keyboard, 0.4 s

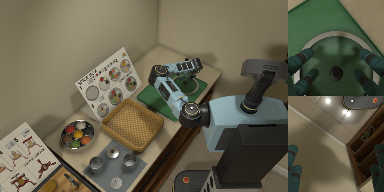R 734 907 894, 0 100 0, -100 0 -1, 112, tips 19 -66 131, 19 66 131, -19 66 131, -19 -66 131. L 276 1086 1152, -13 87 48, 97 0 26, 67, tips 19 42 131, 19 -42 131, -19 -36 132, -19 37 131. Base. Camera 1986, 0 74 67, 100 0 0

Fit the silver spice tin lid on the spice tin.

L> d1 f28 s2 x27 thumb 0 -13 0 index 0 16 0 middle 0 10 -1 ring 0 -10 0
